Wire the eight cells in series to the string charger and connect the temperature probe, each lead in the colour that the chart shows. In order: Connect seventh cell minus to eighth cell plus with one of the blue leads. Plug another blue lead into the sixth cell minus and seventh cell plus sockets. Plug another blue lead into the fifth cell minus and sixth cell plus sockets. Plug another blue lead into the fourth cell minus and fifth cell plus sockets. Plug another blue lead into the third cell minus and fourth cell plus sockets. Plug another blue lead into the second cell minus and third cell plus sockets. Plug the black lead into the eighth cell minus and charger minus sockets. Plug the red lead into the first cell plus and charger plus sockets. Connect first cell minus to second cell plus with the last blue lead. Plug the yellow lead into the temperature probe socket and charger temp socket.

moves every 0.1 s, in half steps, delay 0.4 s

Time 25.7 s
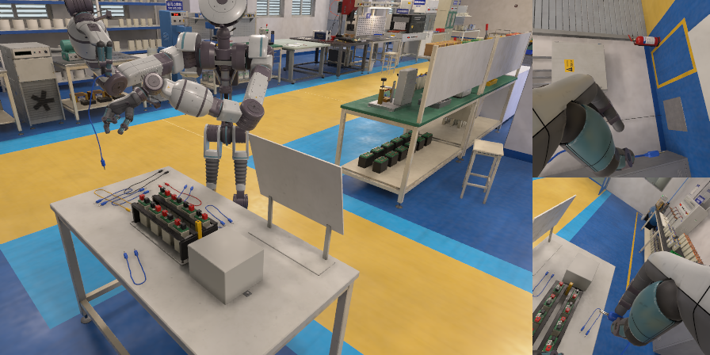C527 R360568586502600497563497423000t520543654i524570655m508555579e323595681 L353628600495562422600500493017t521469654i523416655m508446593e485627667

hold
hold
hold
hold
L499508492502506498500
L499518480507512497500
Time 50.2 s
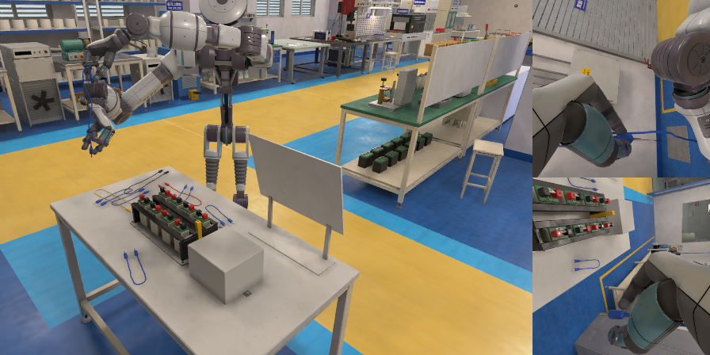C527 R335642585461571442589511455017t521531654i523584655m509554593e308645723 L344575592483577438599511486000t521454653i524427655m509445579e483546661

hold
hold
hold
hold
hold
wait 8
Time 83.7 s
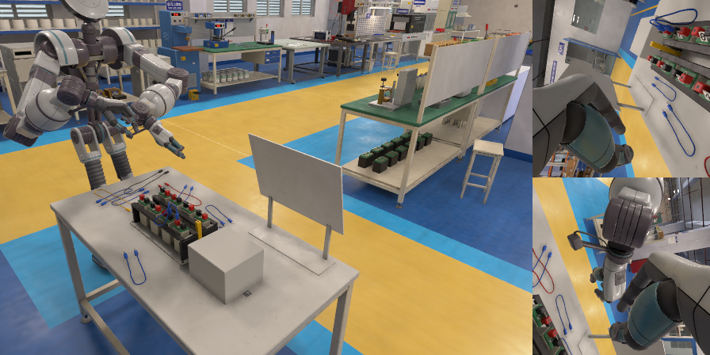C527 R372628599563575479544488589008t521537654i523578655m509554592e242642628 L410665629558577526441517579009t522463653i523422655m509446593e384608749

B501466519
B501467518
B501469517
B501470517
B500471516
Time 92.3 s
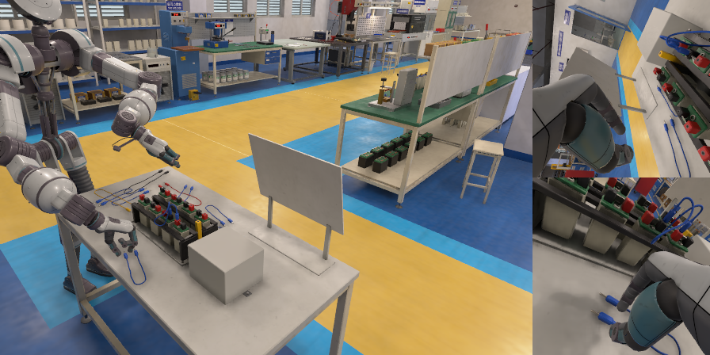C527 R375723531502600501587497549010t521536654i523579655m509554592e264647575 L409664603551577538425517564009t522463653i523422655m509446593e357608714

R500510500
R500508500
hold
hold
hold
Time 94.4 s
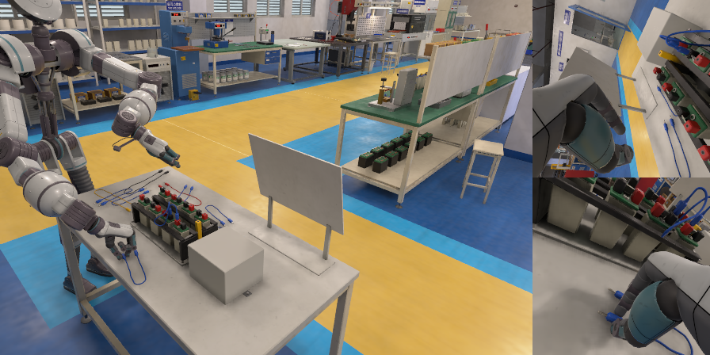C527 R374728532502600501587497548000t521542653i525568655m509554588e264648577 L409664603550577538425517564009t522463653i523422655m509446593e357608714

R500504502 L494498497500504500500t500505500i500495500
R500498502 L485496493502508498500i499494500
R500486502m500501498 L469490491503514496500t500504500
R500472502 L456486487503520496500
R497452504 L446482485505526497500
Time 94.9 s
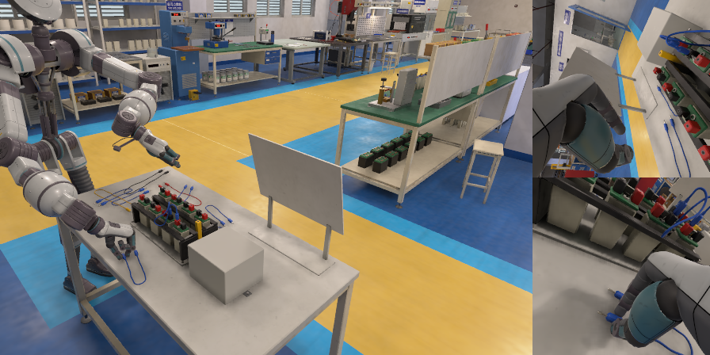C527 R374728532502600501587497548000t521542654i524568655m509554583e264648577 L409664603551577538425517564009t522463653i523422655m509446593e357608714

R497434508 L442484484505528497500
R494416511498498500500 L442484484505528497500e510482514
R491404515 L444486483505526497500
R491396517496498497500 L444484483507526497500
R491394517496498497500 L444484483505528497500
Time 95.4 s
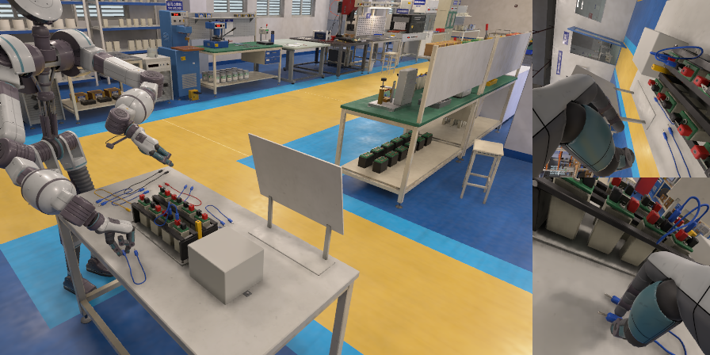C527 R374724533502600501587497549000t521542654i524569655m509555579e260649575 L403662601557575533434517573017t521468653i523416655m509445593e359607717

R491394519496496497500 L444484485505528497500
R493390517496496497500 L445484487505526497500e507480507
R493392517494496497500 L446484485505526497500e508476503
R493392517494496497500e482468473 L446482483505528497500
R491394517496498497500 L444486483505528497500
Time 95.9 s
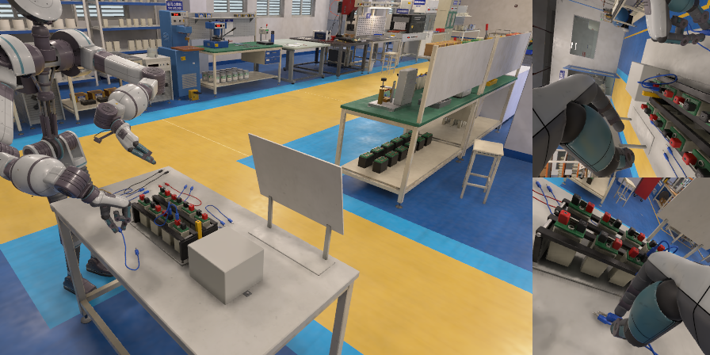C527 R373697536504600498587498550000t521542654i524569655m509555579e249647569 L386656595568571519458516589017t521468653i523416655m509445593e361603720

R491390517496498497500 L444480483505528497500
R491394519496496497500 L444482485505528497500
R492394521494496497500 L446482485505526497500
R488396526494496497500 L446484485505526497500
R484398536494498497500 L446482483505528497500e503472496
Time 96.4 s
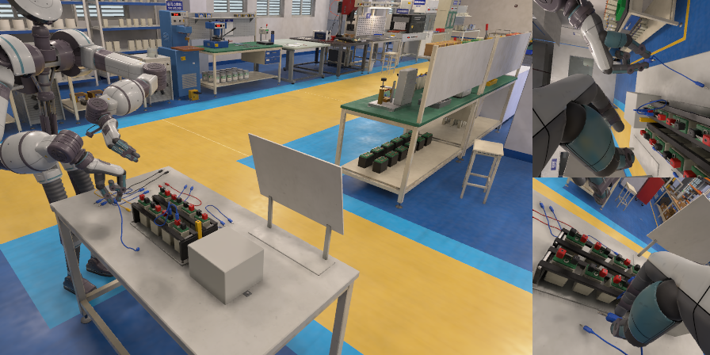C527 R371669541507599492585498552000t521542654i524569655m509555579e244641562 L372652590574568505482513597017t521468653i523416655m509445593e362598722

R481402541494498499500 L446482483505528497500e503468496
R478402545494496499500 L446480483505528497500
R478404547496496497500 L446484485507528497500
R480406547496496497500 L446482485505528497500
R480404545494496497500 L446482483505528497500
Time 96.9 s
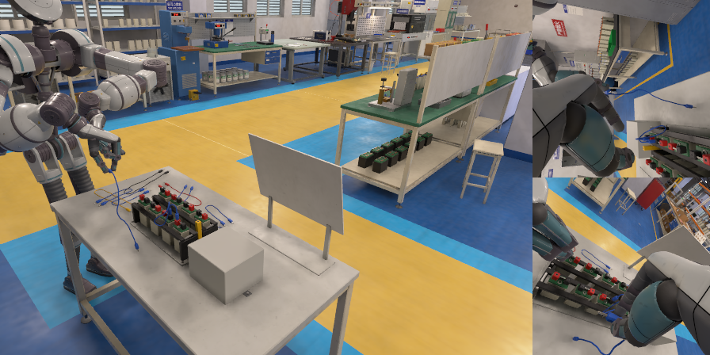C527 R368644546511599488584498555000t521542654i524569655m509555579e242633557 L359647586575565491504509600017t521468653i523416655m509445593e363593722

R480404547t503515496m500501500 L452482484505526497500
R478402547496498497500 L462488482504524499500e498468489
R480404547494496497500 L479494478504520499500
R481408543494496497500 L510502475502514498500
R483416540496498499500 L533512473
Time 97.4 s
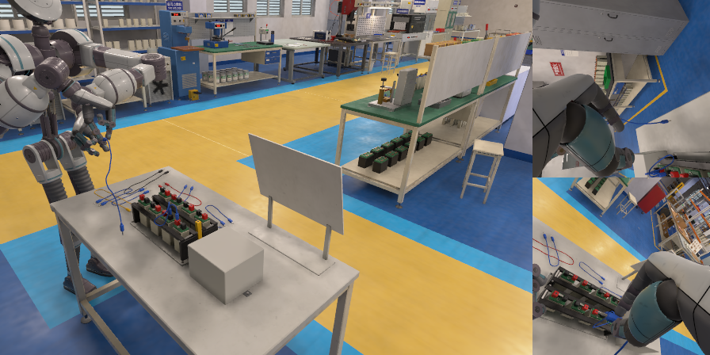C527 R362616559514597482582499557000t521542654i524569655m509555579e244625554 L343642580573562473532503595017t521468653i523416655m509445593e363586720

R487438530496498499500 L538516478500502502500
R493460519 L527510484
R497482508 L513506492
hold
R498500500
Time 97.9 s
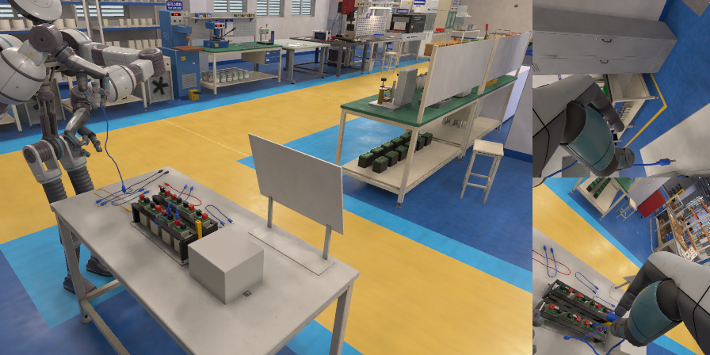C527 R357591570517596477581500559000t521542654i524569656m509556579e250615552 L341641574570562465545499589017t521468653i523416655m509445593e362581717

hold
hold
hold
hold
hold
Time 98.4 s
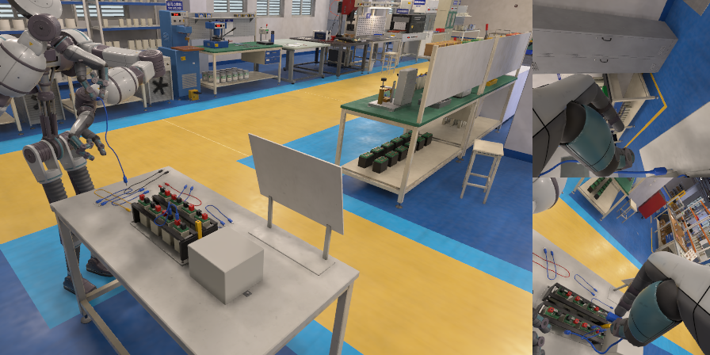C527 R356586573517596476580501560000t521542654i524569656m509556579e252613552 L345643571570562464546500589017t521468653i523416655m509445593e362582717

hold
hold
hold
hold
hold
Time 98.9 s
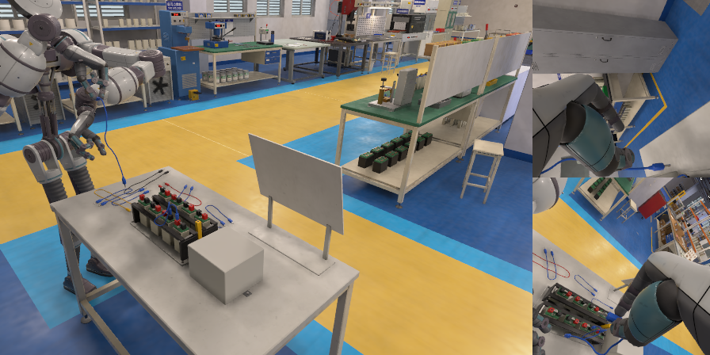C527 R356586573517596476580500560000t521542654i524569656m509556579e252613552 L345643572570562464546500589017t521468653i523416655m509445593e362582717

hold
hold
hold
hold
hold
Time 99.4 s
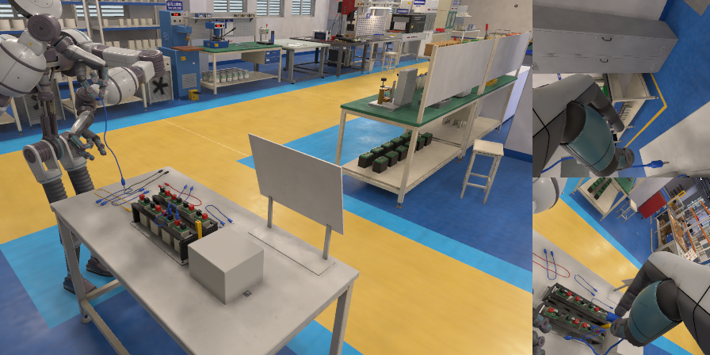C527 R356586573517596476580500560000t521542654i524569656m509556579e252613552 L345643572570562464546500589017t521468653i523416655m509445593e362582717

Rt504515496i502486495
hold
hold
hold
hold
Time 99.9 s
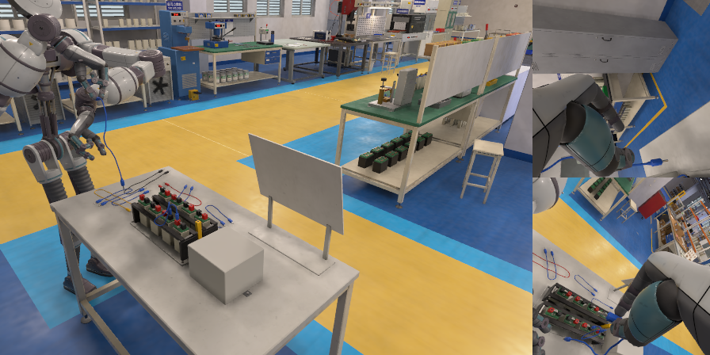C527 R356586573517596476580500560000t521542654i524569656m509556579e252613552 L345643572570562464546500589017t521468653i523416655m509445593e362582717

hold
hold
hold
hold
hold
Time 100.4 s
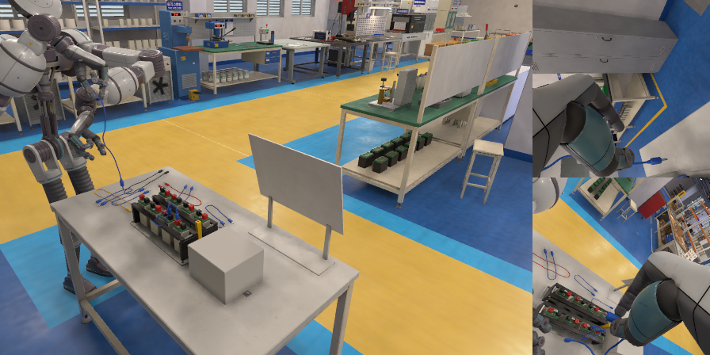C527 R356586573517596476580500560000t522542654i524569655m509556579e252613552 L345643572570562464546500589017t521468653i523416655m509445593e362582717

hold
hold
hold
hold
hold
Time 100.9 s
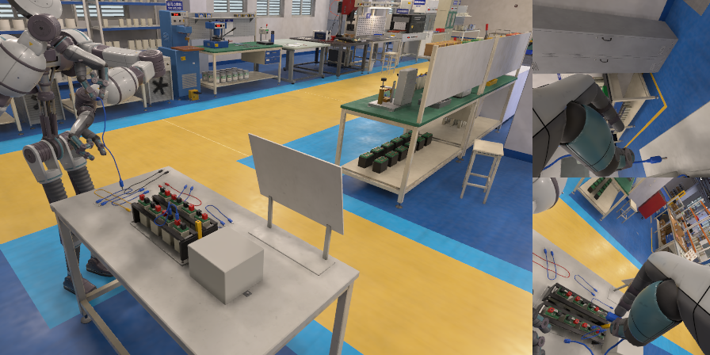C527 R356586573517596476580500560000t522542654i524569655m509556579e252613552 L345643572570562464546500589017t521468653i523416655m509445593e362582717

hold
hold
hold
hold
hold
L509510495502500502500
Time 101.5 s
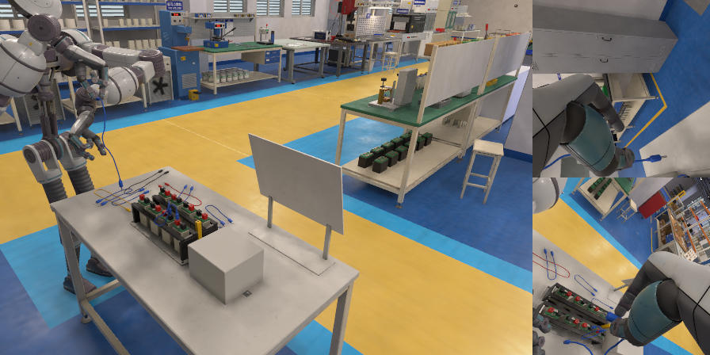C527 R356586573517596476580500560000t522542654i524569655m509556579e252613552 L345643572570562464546500589017t521468653i523416655m509445593e362582717

L522522489505500505500
L540542478509500510500e493494483
L552554470510500512500e488494472
L558562465512500514500e485496465
L556560467510500514500
L553546472507500509500e486516473
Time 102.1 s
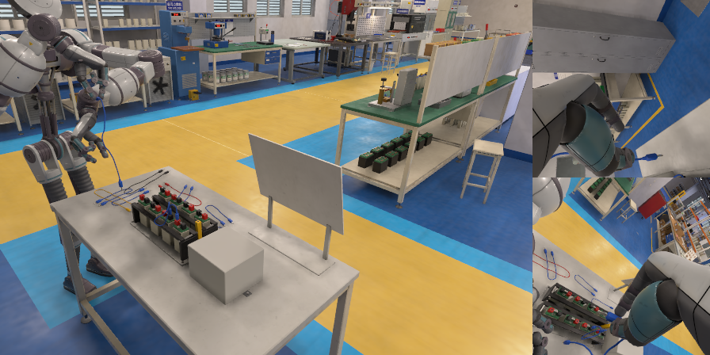C527 R356586573517596476580501560000t522542654i524569655m509556579e252613552 L347646570568565466546499589017t521468653i523416655m509445593e362582716

L544534477503500507500e491534482
L537524482e493546491
L531520485e495550495
L524510488e494540499
L517508493e494530499
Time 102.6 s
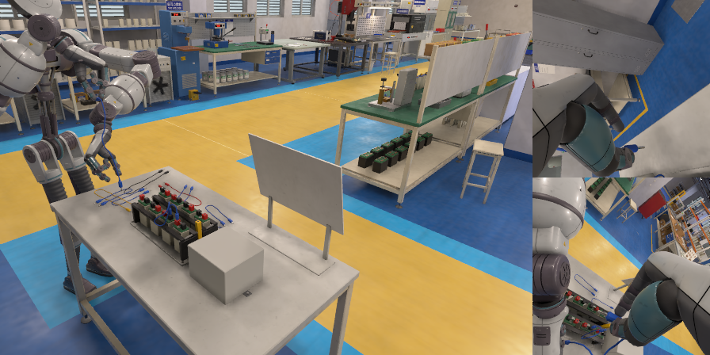C527 R356586573517596476580501560000t522542654i524569655m509556579e252612552 L362661562561574472546496589017t521468653i523416655m509445593e358582708

L507506497e498518500
Le500508500
hold
hold
L500500500
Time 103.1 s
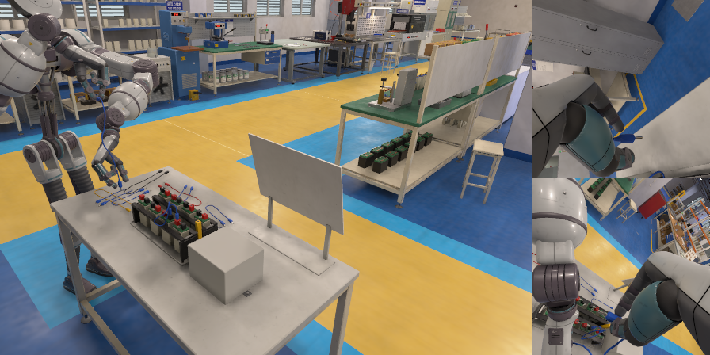C527 R356586573517596476580500560000t522542654i524569655m509556579e252612552 L368665559560575472546496589017t521468653i523416655m509445593e357592707

L500502500502500500500
hold
hold
L500500500
hold
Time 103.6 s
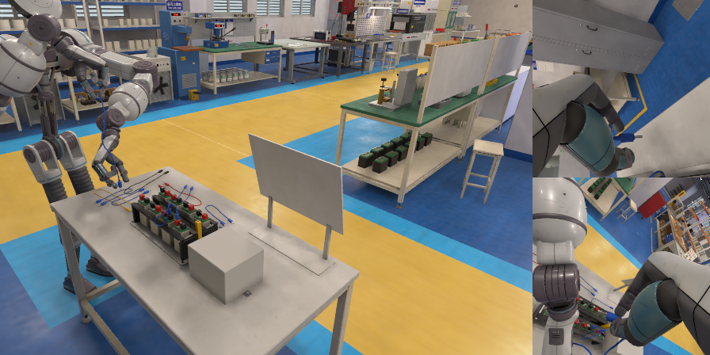C527 R356586573517596476580500560000t522542654i524569655m509556579e252612552 L368665559561575472546496589017t521468653i523416655m509445593e357593707

hold
hold
hold
hold
hold
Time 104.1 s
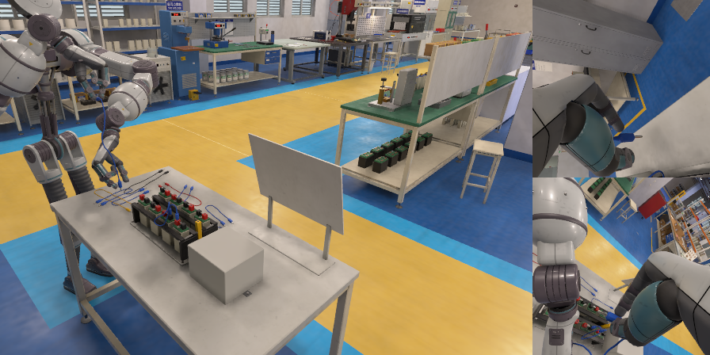C527 R356586573517596476580500560000t522542654i524569655m509556579e252613552 L368665559560575473546496589017t521468653i523416655m509445593e357593706

hold
hold
hold
hold
hold
hold
Rt502515495
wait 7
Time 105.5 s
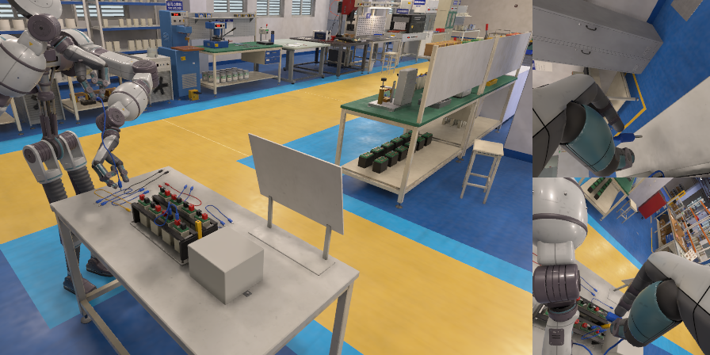C527 R356586573517596476580500560000t522542654i524569655m509556579e252612552 L368665559560575473546496589017t521468653i523416655m509445593e357593706

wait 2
L498500498t500497500i500502500e500514502
L496502497t500494499i501506499m500500498e498522502
Lt500497500i500502500m500501500
L500498498t500496500i501504500m500500501
Lt500497500i501504500m500500501
L498502500t500496500i501505500
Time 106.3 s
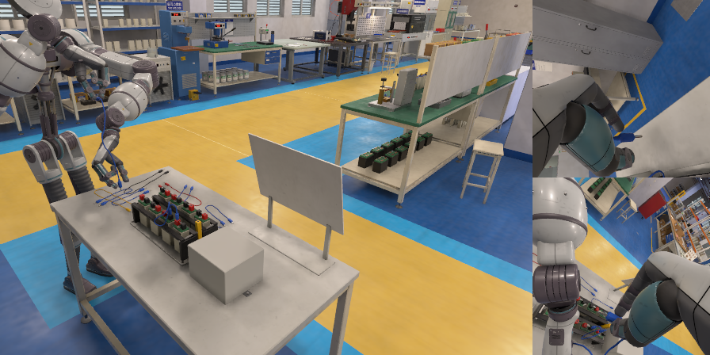C527 R356586573517596476580500560000t521542653i524569655m509556579e252612552 L368664559560575473546496589016t522468653i523416655m509445593e356594706

Lt499496500i500505500
Lt500496500i500504500
Lt500496500i500505500
Lt500496500i501505500
Lt500501500i500501500
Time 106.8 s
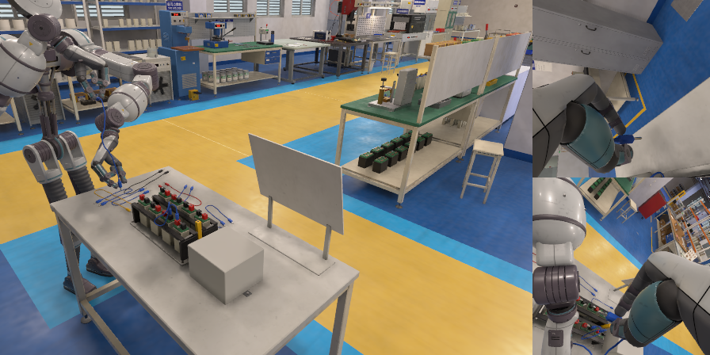C527 R356586573517596476580500560000t521542653i524569655m509556579e252613552 L367665559560575473546496589006t522461653i524423655m509446593e356596706

Lt501496498i501505498m500500499
Lt501490497i501509497m500501496
Lt501487496i502512496
Lm500500496
Lt501488497i502512496m500500496
